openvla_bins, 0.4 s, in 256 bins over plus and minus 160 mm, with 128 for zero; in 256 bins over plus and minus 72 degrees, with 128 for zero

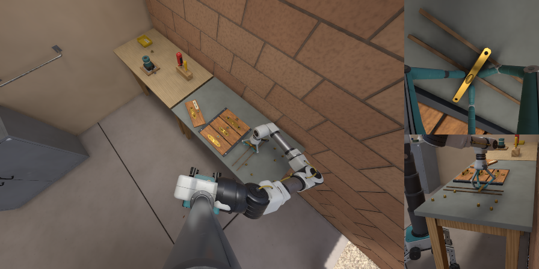R 419 106 1174, 8 43 90, -68 68 -27, 32, tips 0 -22 167, 19 11 168, -19 11 167. Base. Camera 1124, -1 -36 -93

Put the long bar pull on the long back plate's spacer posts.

128 129 128 128 128 128 37 128 131 129 125 126 128 131 126 128 128 128 128
